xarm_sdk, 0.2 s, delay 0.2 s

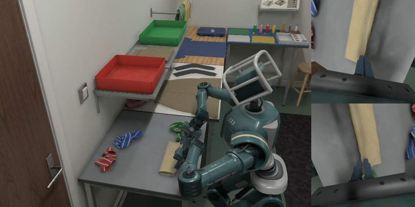R 371 -79 45, 45 19 -87, 89 1 46, 8. L 369 125 45, 46 -17 -87, -88 -1 -47, 2. Base. Camera 179 1236 1095, 22 -83 -51, -97 -24 -3
right.set_servo_cartesian([371.4, -79.4, 44.8, 152.0, -9.3, 95.4])
right.set_gripper_position(63)
left.set_servo_cartesian([369.3, 124.8, 45.0, -151.9, -8.9, -93.8])
left.set_gripper_position(14)
base.move(0.0, 0.0, 0.0)

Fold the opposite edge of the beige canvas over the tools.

right.set_servo_cartesian([371.5, -79.3, 45.0, 152.0, -9.3, 95.4])
right.set_gripper_position(133)
left.set_gripper_position(91)
base.move(0.1, -0.1, 0.0)
